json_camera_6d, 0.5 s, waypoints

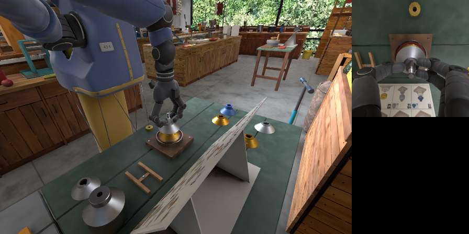R -30 21 631, 3 85 52, 69 -39 61, 24, tips 0 -23 159, 15 23 160, -15 23 160. Base. Camera 452, -3 -85 -52
{"arm": {"position": [-0.030, 0.021, 0.631], "rotation": [-0.724, -0.343, 0.599, 0.690, -0.393, 0.608], "gripper": 0.024, "thumb": [0.000, -0.023, 0.159], "index": [0.015, 0.023, 0.160], "middle": [-0.015, 0.023, 0.160]}, "base": [0.000, 0.000, 0.000]}

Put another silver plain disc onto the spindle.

{"arm": {"position": [-0.030, 0.032, 0.637], "rotation": [-0.724, -0.342, 0.599, 0.690, -0.393, 0.608], "gripper": 0.009, "thumb": [0.000, -0.016, 0.155], "index": [0.015, 0.018, 0.158], "middle": [-0.015, 0.019, 0.159]}, "base": [0.000, 0.000, 0.000]}
